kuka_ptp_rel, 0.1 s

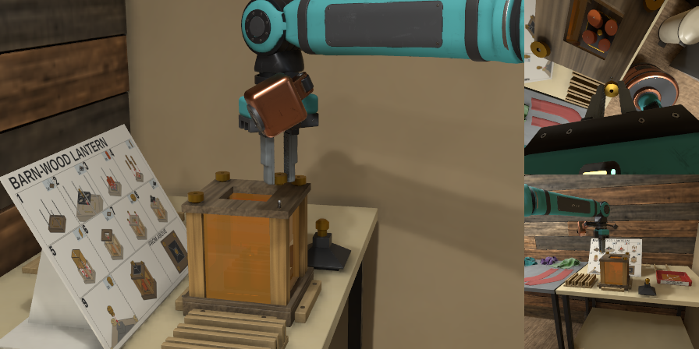R joints 17 -4 95 0 88 -155, 595 -166 241, 0 0 -100, -67 -74 0, 23. Camera 160 847 518, 40 -88 -24, -91 -41 -2

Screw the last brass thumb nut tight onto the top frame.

PTP_REL {A1 0.06, A2 -0.08, A3 0.55, A4 0.19, A5 -0.61, A6 5.31}
GRIP(13.0)
